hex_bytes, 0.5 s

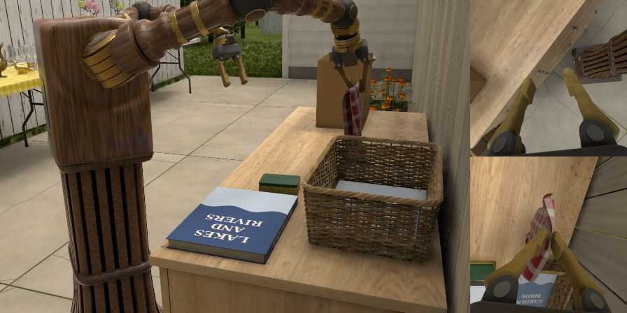R 317 233 1222, 30 92 26, 93 -22 -30, 3. L -6 262 1537, 27 87 -42, -85 0 -53, 51. Camera 1279, -1 32 95, 100 3 0

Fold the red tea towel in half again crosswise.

7F68167FF73E8137BDFFF8008008008008008007D2
